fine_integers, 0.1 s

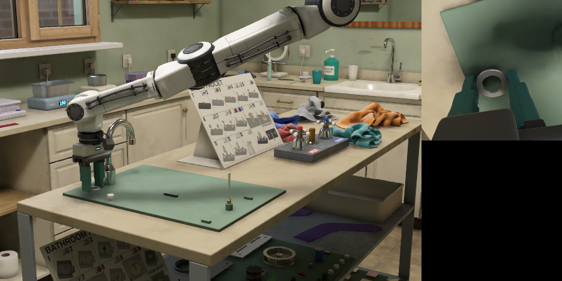R 949 157 36, 0 0 -100, -34 -94 0, 36. Base. Camera 191 1589 529, 27 -94 -23, -96 -28 0
94858,15702,3617,-30927,5401,-18,3629,0,0,0

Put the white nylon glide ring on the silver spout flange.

94155,14988,7170,-30880,6090,-75,3309,-3,0,-2
